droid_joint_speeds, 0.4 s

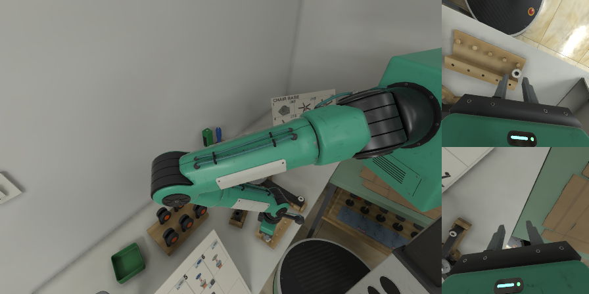R joints 73 47 -107 115 -115 69 101, 452 -207 167, 0 0 -100, -45 -89 0, 47. L joints 44 76 -122 130 16 -52 -48, 164 355 65, 0 0 -100, -69 72 0, 31. Torso joints 807. Base. Camera -168 610 852, 74 -19 -65, -30 -95 -5

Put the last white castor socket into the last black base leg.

[0.00, 0.00, 0.00, 0.00, 0.00, 0.00, 0.00, 0.57, -0.01, -0.02, -0.03, -0.02, -0.04, 0.01, 0.03, 0.72, 0.000, 0.000, 0.000, 0.000]
